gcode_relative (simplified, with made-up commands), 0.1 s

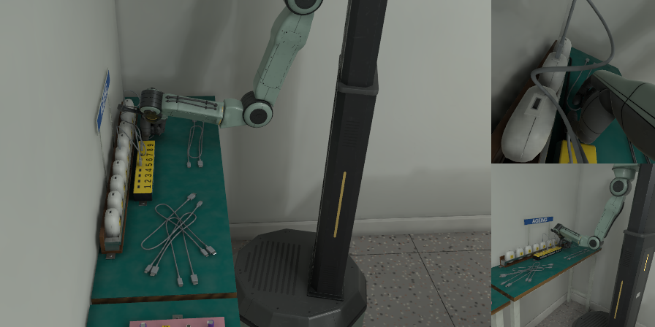R 579 12 -3, 18 1 -98, 2 -100 0, 7, tips 22 38 128, 24 75 130, 8 53 89, -13 49 80. Base. Camera -9 1732 1114, 11 -82 -56, -99 -16 4

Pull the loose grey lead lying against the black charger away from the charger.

G91 G1 X0.0 Y0.0 Z0.0 A0.0 B0.0 C0.0 S0.2
